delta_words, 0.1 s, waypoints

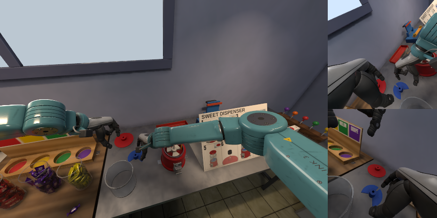R -117 493 330, -33 93 -15, -39 1 92, 38, tips 15 10 124, 16 83 125, 6 44 75. L -200 356 294, 21 98 -4, -20 0 -98, 27, tips 15 -17 124, 15 -76 126, 7 -44 74. Base. Camera 598, 0 58 82, 100 0 0

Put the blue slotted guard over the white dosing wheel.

R left 30 down 37 away 12 tipnear 1 ccw 3 tipleft 3 open 1t500499500i500500500m500500500 L right 0 ccw 1 close 1t499500500m500500500 B500500500
